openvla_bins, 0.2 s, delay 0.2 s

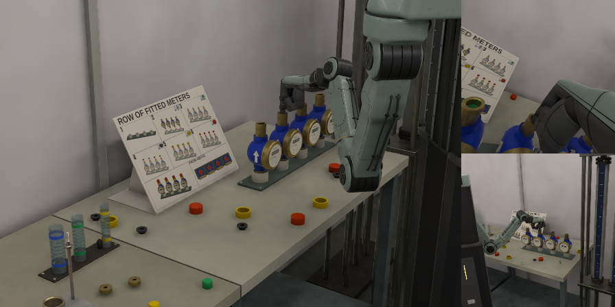R 173 -136 2362, -28 79 55, -52 -60 60, 0, tips 27 52 97, 23 58 149, 7 52 90, -14 49 80. Base. Camera 941, 0 -93 -37

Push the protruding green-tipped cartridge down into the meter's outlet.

128 128 128 128 128 128 0 128 128 128 128 128 128 128 128 128 128 128 128 128 128 128
